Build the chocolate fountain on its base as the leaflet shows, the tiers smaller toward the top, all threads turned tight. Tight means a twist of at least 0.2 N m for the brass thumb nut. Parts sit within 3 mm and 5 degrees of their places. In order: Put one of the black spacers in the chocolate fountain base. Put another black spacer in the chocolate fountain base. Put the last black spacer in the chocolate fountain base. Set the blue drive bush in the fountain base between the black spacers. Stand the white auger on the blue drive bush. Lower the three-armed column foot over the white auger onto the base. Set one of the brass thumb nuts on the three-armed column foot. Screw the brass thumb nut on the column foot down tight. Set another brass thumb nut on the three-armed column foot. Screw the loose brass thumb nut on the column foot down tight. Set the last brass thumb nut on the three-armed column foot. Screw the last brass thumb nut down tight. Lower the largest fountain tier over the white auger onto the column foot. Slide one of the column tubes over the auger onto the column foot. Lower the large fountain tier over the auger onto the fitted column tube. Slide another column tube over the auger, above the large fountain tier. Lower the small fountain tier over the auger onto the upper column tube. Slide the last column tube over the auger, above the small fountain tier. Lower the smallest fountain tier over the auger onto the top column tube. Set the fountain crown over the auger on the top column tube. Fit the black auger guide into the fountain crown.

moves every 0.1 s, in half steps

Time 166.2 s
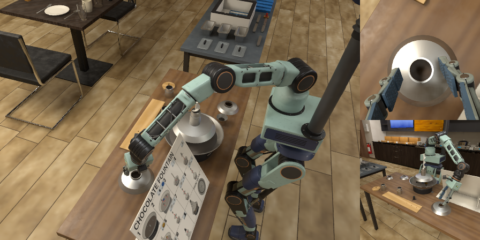C543 R460749434483591537590499543066e536642450

R497532505
R498528504
R498522504
R498512501
hold
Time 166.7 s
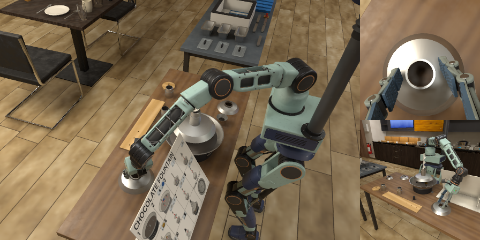C543 R460756435483591537591500542066e536647449

R500500500
hold
R500500500498500501460
R500500500498500501460
R500500500500500500460
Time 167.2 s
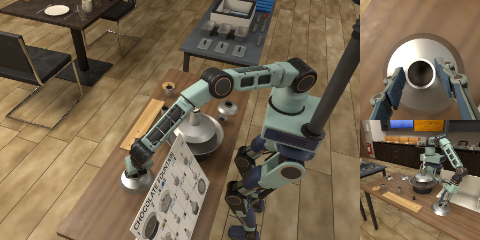C543 R460756435482591537591501542050e536647449

R500500500500500500460
R500502500500500500490
R500502500500500500490
R500502500500500500490
Re493506516
Re488514529
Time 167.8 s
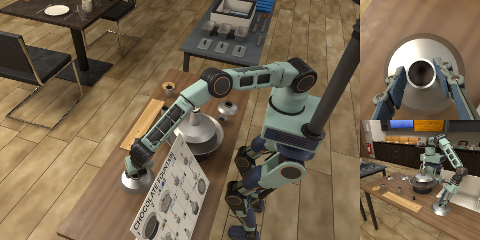C543 R460756435482591537591500542049e535647451

Re486518533
R500502500e488518532
Re488520529
Re489522530
Re489524528
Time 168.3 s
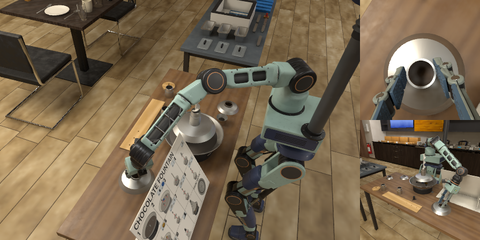C543 R460756435482591537591500542048e532652459

R498488501
R498466501e497484521
R498434501500500500500
R500410500
R505398503
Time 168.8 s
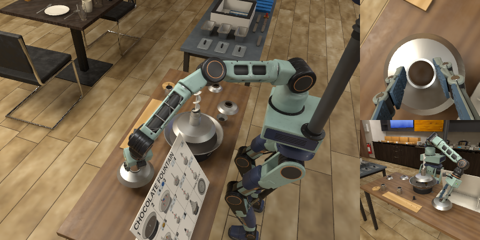C543 R460740435482591537591501542048e532645464

R515396511
R523396517500502500500
R528396523500504500500e516426537
R535402525500504497500e521430540
R536404530500504497500e525430539
